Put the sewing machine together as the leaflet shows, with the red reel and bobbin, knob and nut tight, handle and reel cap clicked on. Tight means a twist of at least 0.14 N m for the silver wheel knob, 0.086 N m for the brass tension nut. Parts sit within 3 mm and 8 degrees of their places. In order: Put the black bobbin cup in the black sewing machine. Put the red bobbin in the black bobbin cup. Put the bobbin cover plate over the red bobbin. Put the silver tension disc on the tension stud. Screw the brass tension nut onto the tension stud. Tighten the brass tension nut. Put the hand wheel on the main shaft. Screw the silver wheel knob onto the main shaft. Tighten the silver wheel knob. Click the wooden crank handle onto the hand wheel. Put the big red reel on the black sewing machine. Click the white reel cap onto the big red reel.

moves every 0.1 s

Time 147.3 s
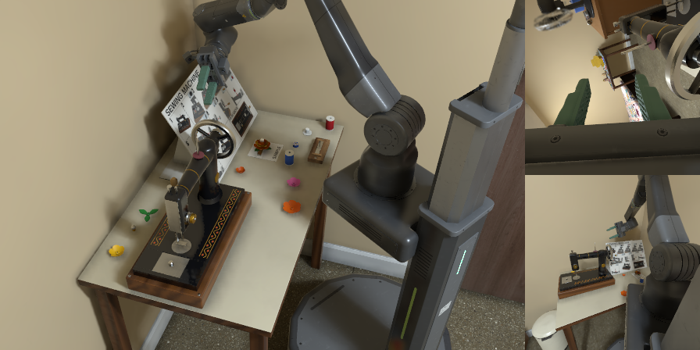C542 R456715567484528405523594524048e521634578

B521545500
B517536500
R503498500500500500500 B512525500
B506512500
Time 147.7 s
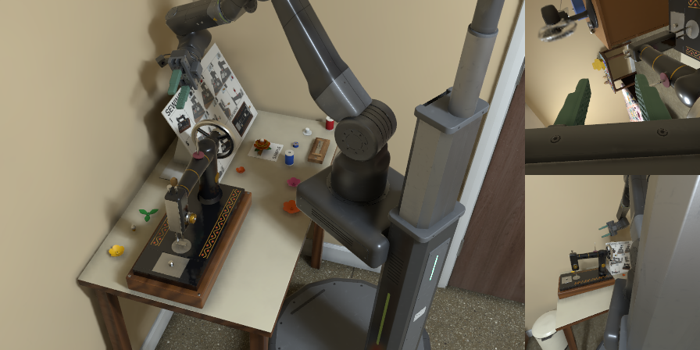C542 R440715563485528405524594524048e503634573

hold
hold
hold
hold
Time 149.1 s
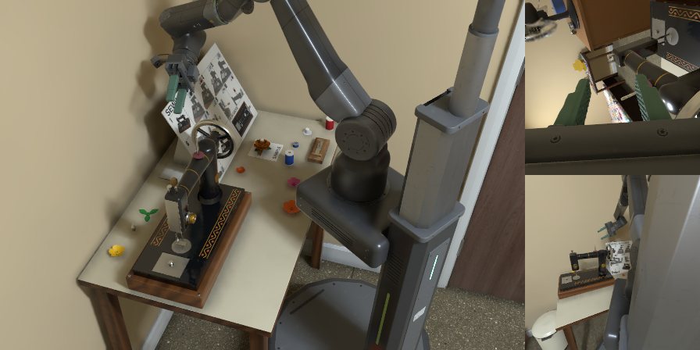C542 R439719562488538408520591535048e501634571

R493530494524490506500
R494534494527487506500
R496535496527485505500
R497534498527483505500
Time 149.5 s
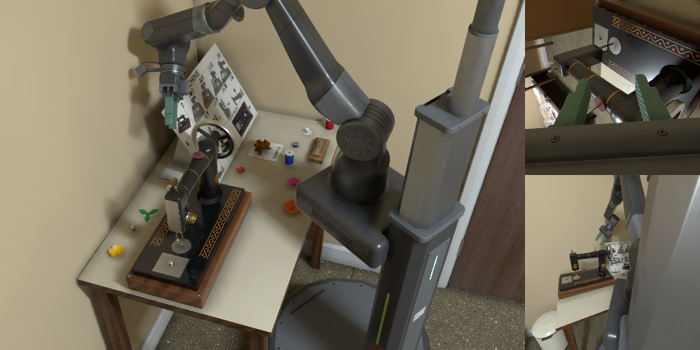C542 R436736560500573432499568573048e497633561

R497534499526481504500
R497534500524480503500
R496536503524479502500
R495538506523478502500
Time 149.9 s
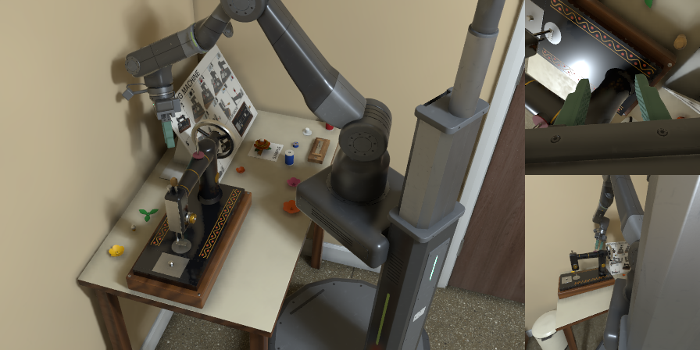C542 R434752561513593465470537588048e490636551

R495541509523478501500
R495545513522479499500
R495547518520483499500
R497547523518488499500
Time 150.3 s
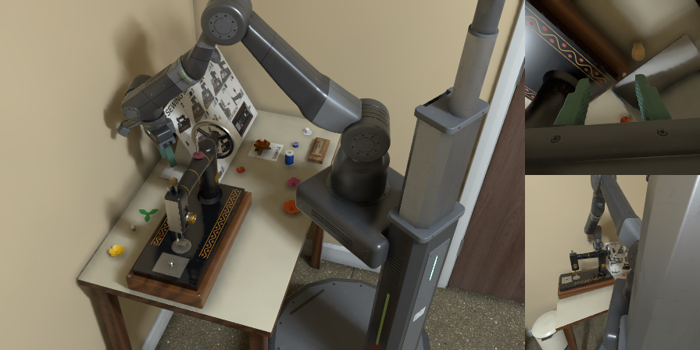C542 R430772567519598500445511583048e479645543

R499541522514494499500
R501533518510498500500
R502521512506500501500
R502511506503501501500
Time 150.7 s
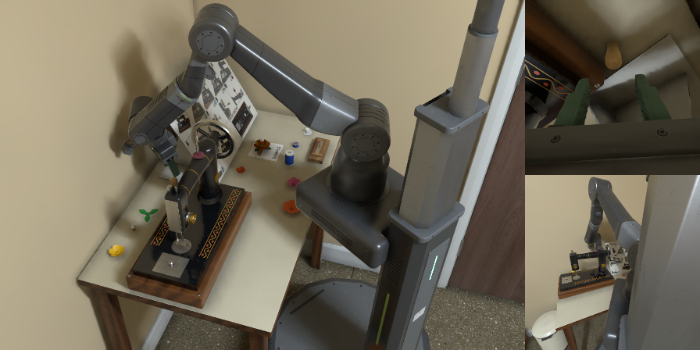C542 R430784574520597513442501581048e472655543

R501504502
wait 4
R502499500500500500482
hold
R501499500
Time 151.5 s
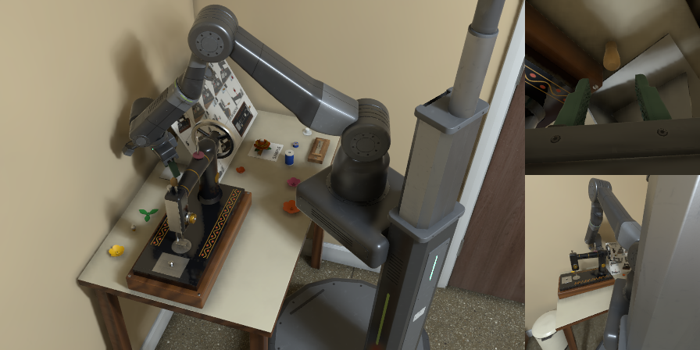C542 R430786574519597514442500582048e471656543

hold
hold
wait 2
R501502500
R502507500
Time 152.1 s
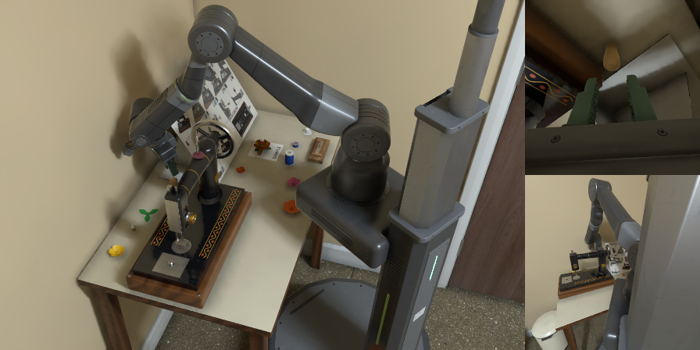C542 R430786574520597514442500582030e471657543

R502513500
R501518500
R501521501
R502522500
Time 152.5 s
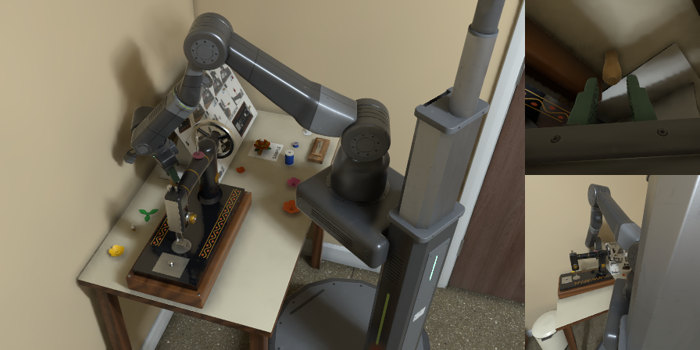C542 R430794575520597514442500582030e468662544

R502519500
R501514500
R501509500
R501504500
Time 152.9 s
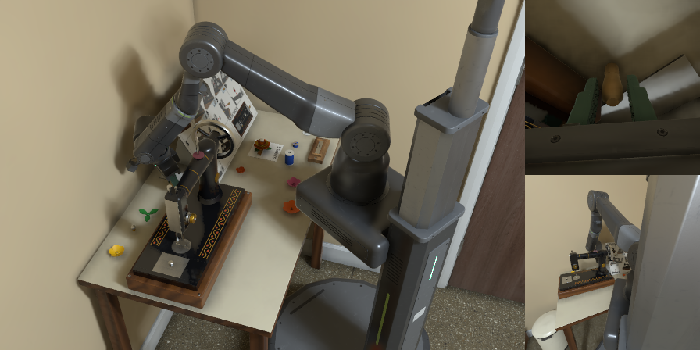C542 R430801575520597514442500582030e465667544

hold
hold
R501499500500500500470
hold
hold
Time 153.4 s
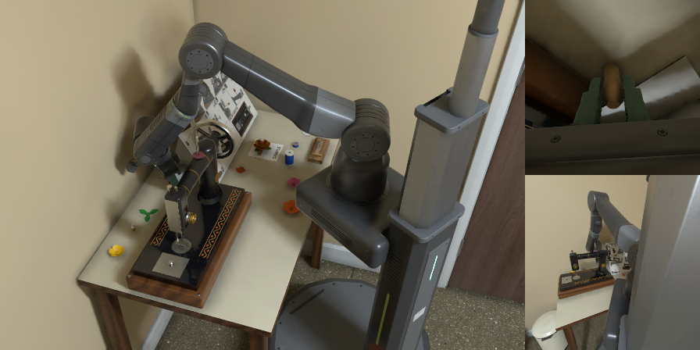C542 R430801575520597514442500582020e465667544

hold
R501498499
R501494499
R501488500
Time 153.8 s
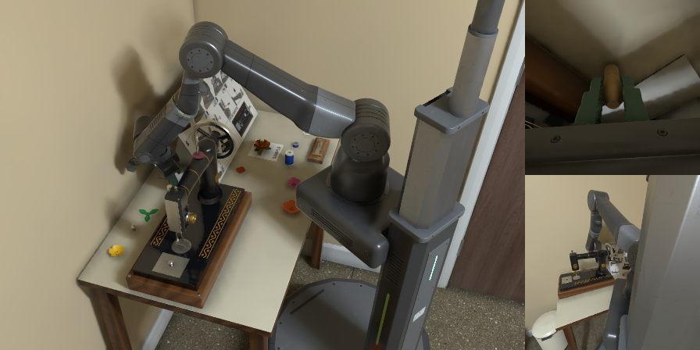C542 R430801575520597514442500582020e465667544

R501478500
R501469498499499500500
R501459494497497501500
R500452490494495502500
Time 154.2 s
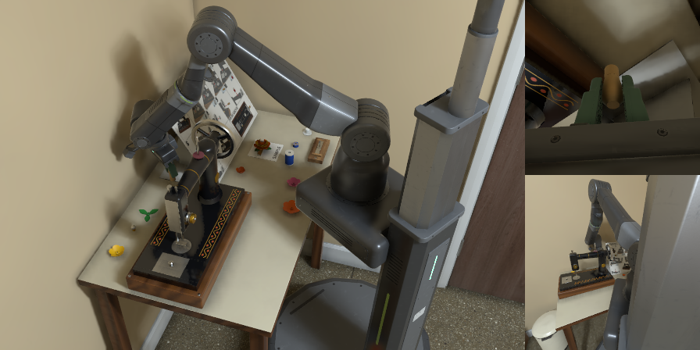C542 R430785573518598512440501580020e471657543

R500446486490494504500
R501443486486494505500
R504441492483496507500
R508442500480500509500
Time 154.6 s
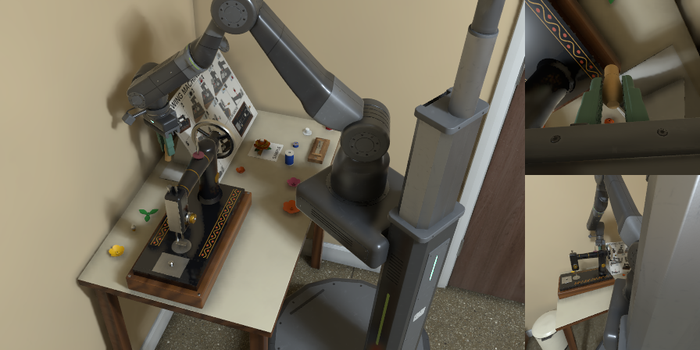C542 R431760568508599491434512574020e485639545

R513450513478504510500
R518461525477506511500
R525478532476506510500
R531493534475504509500
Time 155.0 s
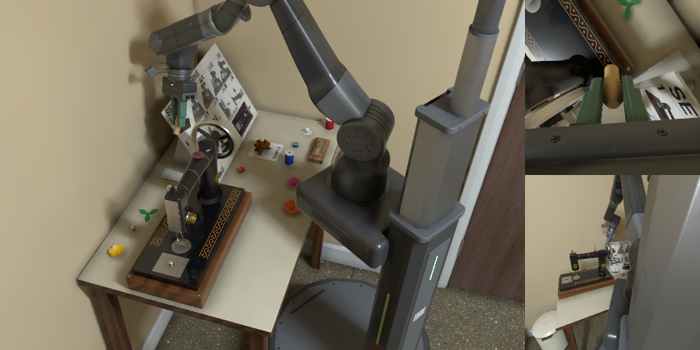C542 R440746579491590457436528572020e499631559

R535509529472501508500
R538518521471498507500
R538522510470495508500
R538521501470493509500
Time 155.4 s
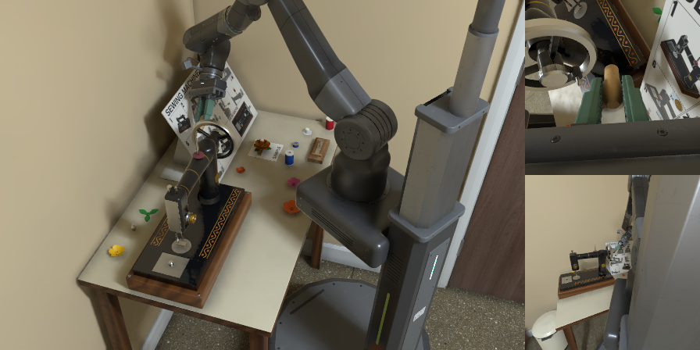C542 R456754587485561422429548551020e500642583

R535519496471494510500
R531515493474496511500
R525510492480498510500
R518506491486499508500
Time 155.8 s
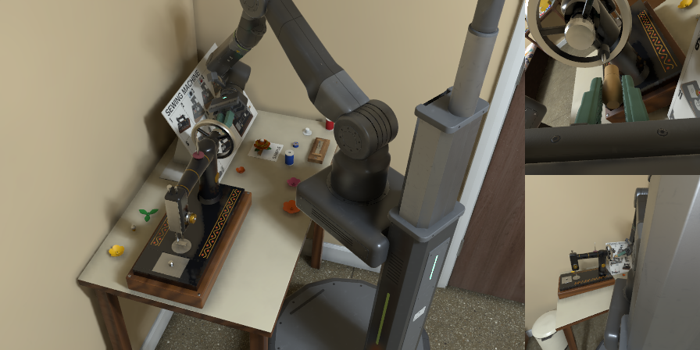C542 R467760585483530406420551531020e499659601

R509503492492499504500
R503501494496499501500
hold
hold
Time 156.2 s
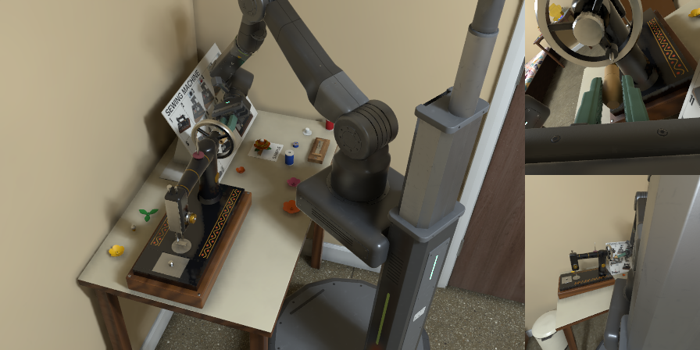C542 R470761583483521404418550526020e498663603

hold
R500500496
R499500493
R497500490
R497500488
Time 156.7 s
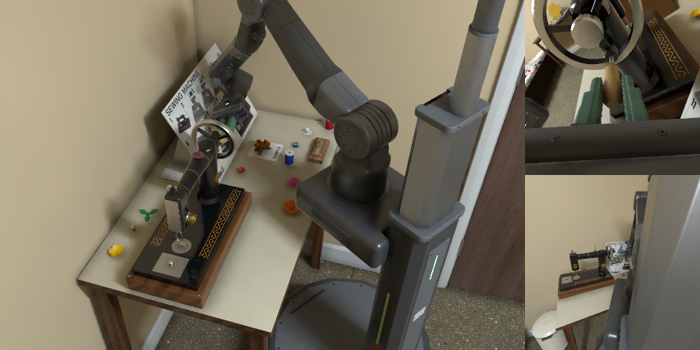C542 R469761580483521404418550526020e497663602

R497499487
R497499489
R498500490
R498500490
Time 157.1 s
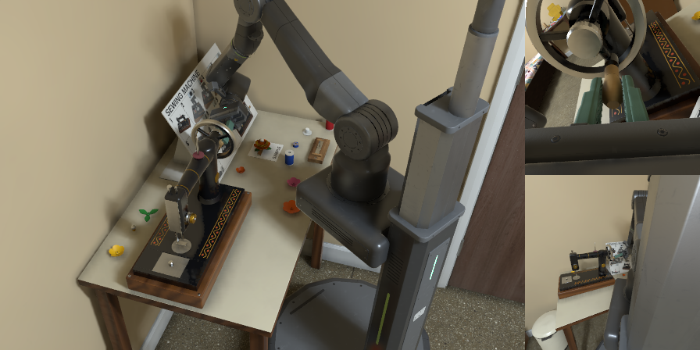C542 R467761576483521404418550526020e496662599

R498499490
R498499491
R498499491500500501500
R498499491
